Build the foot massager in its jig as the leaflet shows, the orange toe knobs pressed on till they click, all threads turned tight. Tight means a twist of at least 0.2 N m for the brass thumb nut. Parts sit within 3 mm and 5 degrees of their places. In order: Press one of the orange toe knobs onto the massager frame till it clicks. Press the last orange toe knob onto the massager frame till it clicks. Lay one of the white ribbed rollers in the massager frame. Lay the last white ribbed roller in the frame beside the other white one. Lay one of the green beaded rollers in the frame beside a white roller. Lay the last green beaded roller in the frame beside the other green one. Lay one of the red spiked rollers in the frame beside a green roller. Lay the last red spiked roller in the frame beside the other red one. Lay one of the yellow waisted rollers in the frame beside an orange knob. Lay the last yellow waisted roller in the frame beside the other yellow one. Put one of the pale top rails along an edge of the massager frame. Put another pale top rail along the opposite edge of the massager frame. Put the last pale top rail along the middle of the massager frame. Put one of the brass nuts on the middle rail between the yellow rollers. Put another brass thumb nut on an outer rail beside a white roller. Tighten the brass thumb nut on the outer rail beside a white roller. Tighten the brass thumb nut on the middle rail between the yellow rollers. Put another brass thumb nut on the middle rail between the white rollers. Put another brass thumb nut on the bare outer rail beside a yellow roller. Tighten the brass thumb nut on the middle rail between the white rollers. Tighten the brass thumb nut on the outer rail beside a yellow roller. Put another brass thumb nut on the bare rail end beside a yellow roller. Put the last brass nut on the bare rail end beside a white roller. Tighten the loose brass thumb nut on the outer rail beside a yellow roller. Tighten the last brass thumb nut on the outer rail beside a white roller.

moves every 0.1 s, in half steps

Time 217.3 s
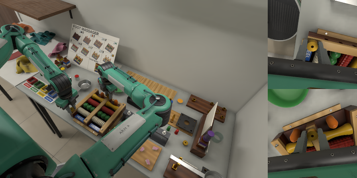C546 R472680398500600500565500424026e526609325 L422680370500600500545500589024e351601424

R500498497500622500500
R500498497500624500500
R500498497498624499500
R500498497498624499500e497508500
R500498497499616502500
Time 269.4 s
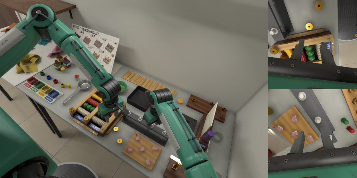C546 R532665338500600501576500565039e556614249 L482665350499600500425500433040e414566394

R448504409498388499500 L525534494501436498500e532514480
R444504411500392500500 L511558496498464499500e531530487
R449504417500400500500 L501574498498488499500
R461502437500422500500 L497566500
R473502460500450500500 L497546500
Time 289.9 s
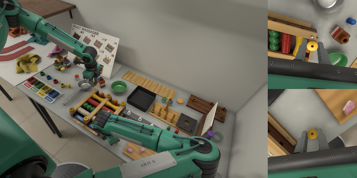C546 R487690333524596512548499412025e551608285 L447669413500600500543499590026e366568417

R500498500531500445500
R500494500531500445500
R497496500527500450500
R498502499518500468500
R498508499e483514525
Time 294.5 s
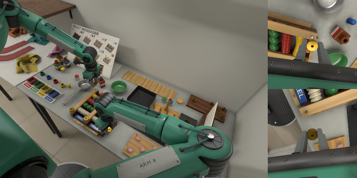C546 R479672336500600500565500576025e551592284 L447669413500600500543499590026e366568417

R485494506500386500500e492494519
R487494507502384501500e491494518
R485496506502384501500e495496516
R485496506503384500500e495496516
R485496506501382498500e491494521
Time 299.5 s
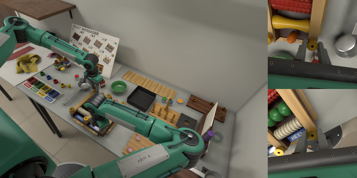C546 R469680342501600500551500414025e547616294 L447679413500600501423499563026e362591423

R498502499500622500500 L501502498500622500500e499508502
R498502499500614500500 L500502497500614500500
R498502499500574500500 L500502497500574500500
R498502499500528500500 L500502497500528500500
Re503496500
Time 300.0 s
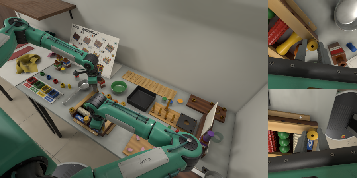C546 R469680342500600500478500403025e547621293 L447680413500600501488499599026e361592423

Le506498499
hold
hold
R498502499500500500511 L501502498500500500510
R498502499500492500500 L501502498500492500509
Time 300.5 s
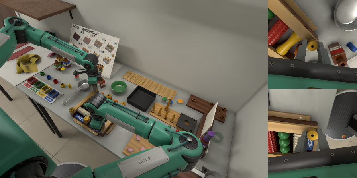C546 R469680342500600500477500403025e547619293 L447680413500600501488499599026e361592423

R498502499500450500500 L500502497498450499500
R501498498502406501500 L498498499500406497500e500500500
R500496497502382501500 L497496497501382498500
R500498497500378500500e501476506 L498496499500378500500e507490498
R498500499500376500500 L498498499500376500500
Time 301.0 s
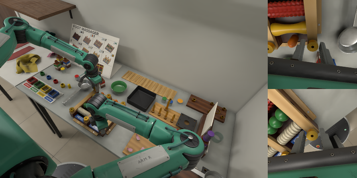C546 R469680342500600500553500415036e547616293 L447680413500600500421500562035e361591423

R500498500500376500500 L500498500500376500500e506496499
R498498499500378500500 L500498497500378500500e506496499
R498498499501376498500 L500498497500376500500
R498500499502378501500e500478503 L498498499500378500500e507492498
R498498499502376501500 L498500499500376500500
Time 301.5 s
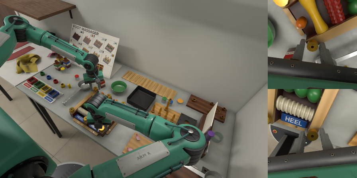C546 R469680342500600500599500511036e547610295 L447680413500600500410500456035e362589423

R500498497500378500500 L498498499500378500500e507490498
R500498497501376498500 L500498497501378498500
R498498499501376498500 L500496500501376498500e507492498
R498498499500378500500 L498500499498376499500
R498498499500376500500e498478506 L498498499498376499500e507492498
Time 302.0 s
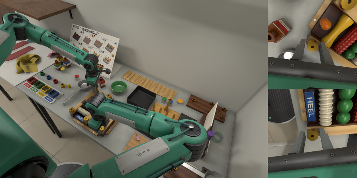C546 R469680342500600500534500594036e547606296 L447680413500600501500501400035e363587422

R501498498500376500500 L498498499500376500500
R500498497500376500500 L500498497500378500500e510492498
R500498497502378501500 L498500499500378500500
R498498499502378501500e497482503 L498498499500376500500e507490498
R498498499500378500500 L498498499500378500500
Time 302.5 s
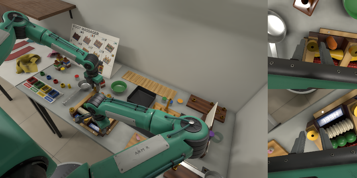C546 R469680342500600500430500571036e546601297 L447680413500600500590500457035e364584422

R498498499501378498500 L500498497501384498500e508486496
R500500497500390500465 L498498499501400498465
R500498500502430501500 L500496497498438499500
R500498500502482501500 L498498499498484499500
R498498499500546500500e501502498 L498498499500546500500e502506501
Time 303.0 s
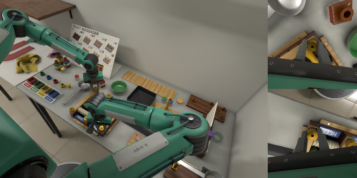C546 R469680342500600500400500505025e546599298 L447680413500600500597500525026e365582421

R498498499500596500500 L498498499500596500500
R498498499500620500500 L498498499500620500500e497514503
R500498500500622500500 L498498499500622500500
R500498500500622500500 L500498497500622500500e500514503
R500498500500624500500 L498498499500622500500
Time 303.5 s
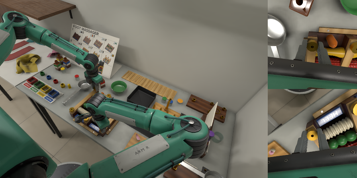C546 R469680342500600500451500587025e546602297 L447680413500600500572500431026e364585422

R500498500498624499500e501512498 L498498499500624500500e500514503
R500498497498622499500 L498498499500622500500
R500498497498624499500 L498498499501624498500e499508502
R500498497498622499500 L498498499501622498500
R500498497500624500500 L498498499502624501500e502510501
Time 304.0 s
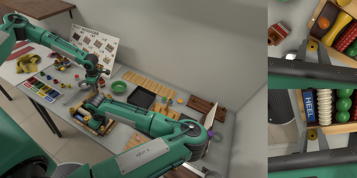C546 R469680342500600501557499582025e547607296 L447680413500600500470500405026e363588423

R500498497500624500500e501516496 L498498499502624501500
R500498497499622502500 L498498499502622501500
R498498499499622502500 L498498499500622500500e502508501
R498498499499624502500 L498498499500624500500
R498498499499624502500e501518496 L500498500501624498500e502508501
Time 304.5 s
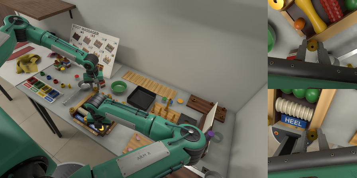C546 R469680342500600501600500496025e547612295 L447680413500600500403500475026e362590423

R498498499499624502500 L500498500501624498500
R498498499500624500500 L500498500501624498500e502510501
R498498499500622500500 L500498500501622498500
R498498499500622500500e499520494 L500498500501622498500e500508500
R498498499500622500500 L500498500500622500500
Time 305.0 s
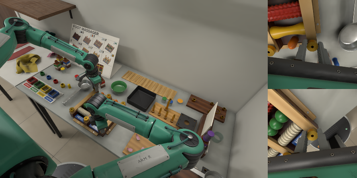C546 R469680342501600500529500404025e547617294 L447680413500600500444500583026e361592423

R498498499500616500500 L500498500500616500500e503502500
R498498499500576500500 L501498498501576498500
L501498498501530498500
hold
hold
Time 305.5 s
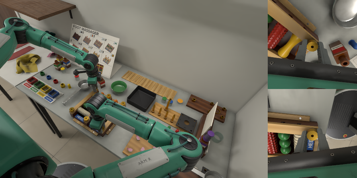C546 R469680342501600500474500403025e547620293 L447680413500600500496500600026e361592423

R498498499500500500511 L501498498500498500510
R498498499500492500500 L501498498500490500500
R498498499500450500500e503482503 L500498497501450498500
R500498497500404500500 L497498497501406498500
R500498497500382500500 L498498499500382500500e503498500
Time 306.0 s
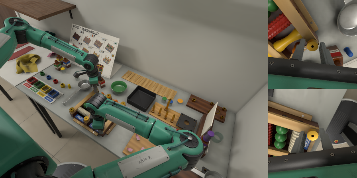C546 R469680342501600501509500400036e547618293 L447680413500600500463500593036e361592423

R497500497500378500500 L498498499500376500500
R498498499500376500500 L500498497500376500500e506496499
R498498499500376500500 L498498499500376500500e506494499
R498498499500378500500 L498498499500378500500
R501498498500378500500 L500498497500378500500e507492498
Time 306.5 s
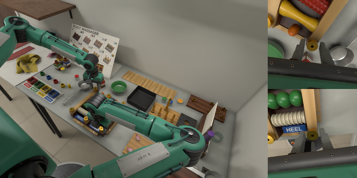C546 R469680342500600500589500454036e547613295 L447680413500600500402500518036e362591423

R501498498500376500500e499480504 L500498497500376500500
R500498497500376500500 L501498498501376498500
R497498497500376500500e498478506 L498498499500376500500e506498499
R498498499500376500500 L498498499500376500500
R500498500500376500500 L498498499500378500500e507490498
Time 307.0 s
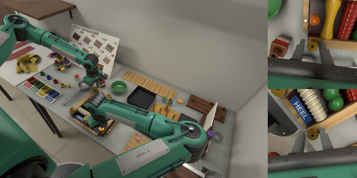C546 R469680342500600500573500569036e547607296 L447680413500600500451500413036e363588423

R498500499500378500500e498482506 L500498497500378500500
R498498499502378501500 L500496497500376500500
R500498497502378501500 L498498499500376500500
R500500497500376500500e497482503 L498500499500378500500e507492498
R498498499501376498500 L498498499501378498500
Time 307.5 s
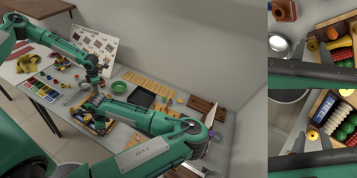C546 R469680342500600500471500596036e546603297 L447680413500600500556500417036e364586422

R498498499501376498500 L498498499501376498500e507492498
R498498499500378500500 L498498499498376499500e507492498
R500498500500378500500 L498498499498378499500
R500498497502384501465 L500498497500386500464e508488496
R500498497502426501500 L500498497500424500500
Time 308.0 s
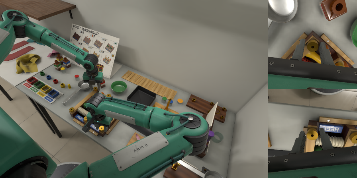C546 R469680342500600500401500516035e546599298 L447680413500600500599500513030e365582421

R500498497500480500500 L501498498500478500500
R498498499500544500500e499500502 L498498499500542500500
R498498499500596500500 L498498499500594500500
R498498499500620500500 L498498499500620500500e497514503
R498498499500624500500 L498498499500626500500
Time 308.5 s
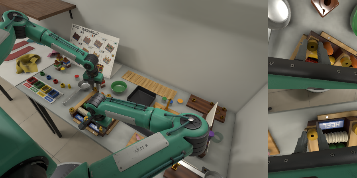C546 R469680342500600500418500557025e546600298 L447680413500600500596500471024e364584422

R498498499500624500500 L498498499500624500500e497514503
R498498499500622500500 L498498499500622500500
R498498499500624500500e503514497 L498498499500624500500e500514503
R500498497500622500500 L500498500500622500500
R500498497500624500500 L500498500500624500500e502510501
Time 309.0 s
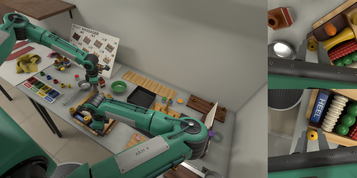C546 R469680342500600501515499599025e547604297 L447680413500600500515500401024e363587422

R500498497499624502500 L500498500500624500500
R500498497499624502500e501516496 L498498499501624498500e499510502
R500498497500624500500 L498498499501624498500
R500498497500624500500 L498498499502624501500e502508501
R500498497499624502500 L498498499502624501500
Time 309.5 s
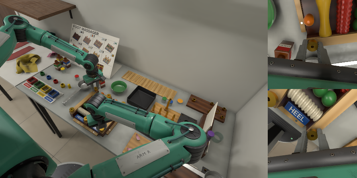C546 R469680342500600501596499529025e547609295 L447680413500600500417500444024e362589423

R500498497499622502500 L500498500503622500500e502508501
R500498497499622502500 L500498500501622498500
R498498499499624502500e501518496 L500498500500624500500e502506501
R498498499499622502500 L500498500500622500500
R498498499500622500500 L500498500501622498500e503504500
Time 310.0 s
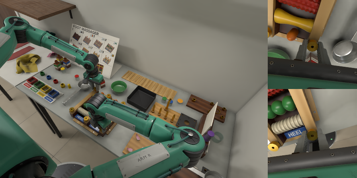C546 R469680342500600500568500427025e547615294 L447680413500600500413500549024e362591423

R498498499500624500500 L500498500501624498500
R498498499500624500500e498522496 L501498498500624500500
R498498499500616500500 L501498498500616500500
R498498499500576500500 L501498498501576498500
hold
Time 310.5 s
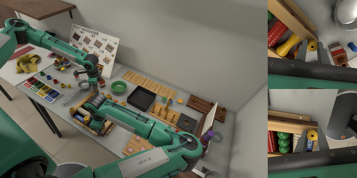C546 R469680342501600500476501403025e547620293 L447680413500600500493500600024e361593423

hold
hold
R498498499500500500511 L501498498500500500511
R498498499500492500500 L501498498500492500500e506494499
R498500499500450500500 L498498499501450498500e503496500
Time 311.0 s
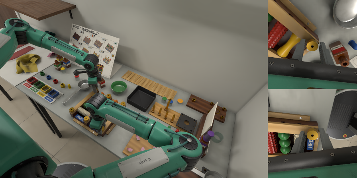C546 R469680342500600500476500403036e547620293 L447680413500600500493500600035e361593423

R500500497500404500500 L498498499501404498500e503496500
R500498497500382500500 L497498497500380500500
R498498499500380500500e501474506 L500498497500378500500e504496498
R498498499500376500500 L500498497500376500500
R498498499500378500500 L498498499500378500500e507490498
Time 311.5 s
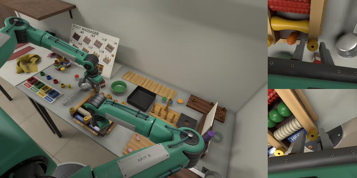C546 R469680342500600500568500427036e547615294 L447680413500600500413500549035e362591423

R500498497500376500500 L498498499500376500500
R500498497500376500500e498480506 L500498497501378498500
R498498499500374500500 L500498497500376500500e506496499
R498498499500378500500 L498498499500378500500
R498498499500378500500 L498498499500376500500e507492498
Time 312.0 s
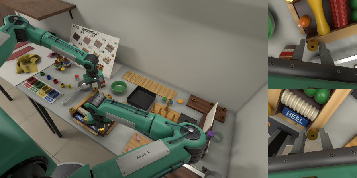C546 R469680342500600500595500530036e547609295 L447680413500600500418500442035e362589423

R498498499500378500500e498482506 L498498499500376500500
R500498497500376500500 L501496498500376500500
R500500497500376500500e499478504 L498498499500378500500
R500500500502376501500 L497500497500378500500
R500498500502376501500 L498498499501376498500e507494498
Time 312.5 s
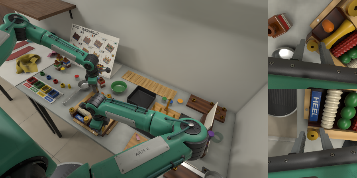C546 R469680342500600500514500599036e547604297 L447680413500600500516500401035e363587422

R498498499500378500500 L498498499501376498500
R500498497501376498500e497480507 L500498497500376500500e507492498
R500498497500376500500 L498498499498376499500e511486496
R498498499500378500500 L500498500500378500500
R498498499502378501500 L500496497500378500500
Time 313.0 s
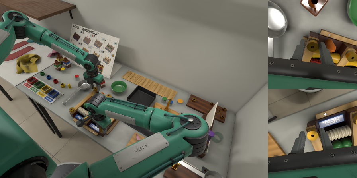C546 R469680342500600500424500565036e546600298 L447680413500600500592500461035e365584422

R498498499502376501465e497484503 L500498497501376498465e507494498
R498498499500382500500 L498498499501384498500e508488496
R498498499500402500500 L498498499500402500500
R498498499500482500500 L498498499500482500500e503500500
R498498499500570500500 L498498499500570500500
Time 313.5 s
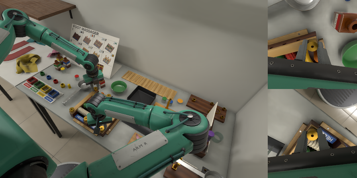C546 R469680342500600500402500480025e545597299 L447680413500600501587500548024e366582421

R498498499500614500500 L498498499500616500500e497514503
R498498499500622500500 L498498499500622500500
R498498499500624500500e503514497 L500498500500622500500e497514503
R498498499500624500500 L500498500500624500500
R498498499500622500500 L500498500500624500500e500514503
